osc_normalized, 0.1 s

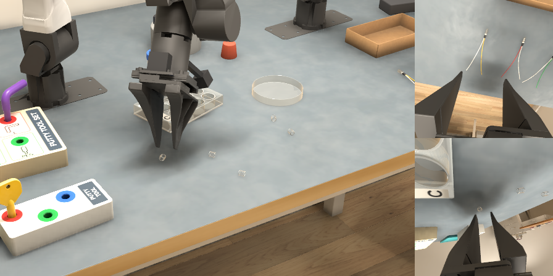R 324 -223 829, 44 -45 -78, 77 64 7, 24. L 398 295 912, -3 -1 -100, 4 100 -1, 75. Camera 1064 -676 1386, -69 49 -54, 57 82 2

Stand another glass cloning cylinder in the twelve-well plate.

[0.007, 0.002, 0.001, 0.001, -0.004, 0.006, 0.35, 0.000, 0.000, 0.000, 0.000, 0.000, 0.000, -1.00]
